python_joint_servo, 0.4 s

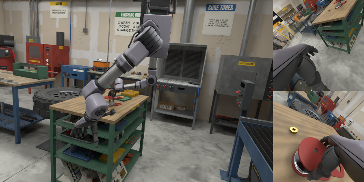R joints -8 3 83 -37 -55 71, 402 -379 61, 4 -6 -100, 59 -80 8, 96, tips 16 -5 124, 27 116 118, 5 104 126, -16 103 123, -40 103 102. L joints -45 76 86 135 -31 -89, 228 562 122, -6 0 -100, -78 63 4, 96, tips 15 20 118, 27 -113 120, 5 -115 121, -17 -114 117, -41 -110 98. Torso joints 700. Base. Camera -73 1274 536, 14 -97 -21, -98 -16 9
right.servo_j([-0.146, 0.053, 1.453, -0.654, -0.958, 1.245])
right.gripper.move(0.096)
right.move_thumb(0.016, -0.005, 0.124)
right.move_index(0.027, 0.116, 0.118)
right.move_middle(0.005, 0.104, 0.126)
right.move_ring(-0.016, 0.103, 0.123)
right.move_little(-0.040, 0.103, 0.102)
left.servo_j([-0.788, 1.323, 1.499, 2.352, -0.540, -1.553])
left.gripper.move(0.096)
left.move_thumb(0.015, 0.020, 0.118)
left.move_index(0.027, -0.113, 0.120)
left.move_middle(0.005, -0.115, 0.121)
left.move_ring(-0.017, -0.114, 0.117)
left.move_little(-0.041, -0.110, 0.098)
torso.move(0.700)
base.move(0.000, 0.000, 0.000)

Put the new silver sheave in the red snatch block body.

right.servo_j([-0.132, 0.050, 1.392, -0.688, -0.930, 1.288])
right.gripper.move(0.085)
right.move_thumb(0.014, 0.019, 0.125)
right.move_index(0.030, 0.099, 0.124)
right.move_middle(0.005, 0.086, 0.126)
right.move_ring(-0.018, 0.096, 0.124)
right.move_little(-0.040, 0.102, 0.103)
left.servo_j([-0.787, 1.321, 1.500, 2.347, -0.541, -1.549])
left.move_thumb(0.016, 0.021, 0.118)
left.move_index(0.027, -0.114, 0.119)
left.move_middle(0.005, -0.115, 0.120)
left.move_little(-0.042, -0.110, 0.097)
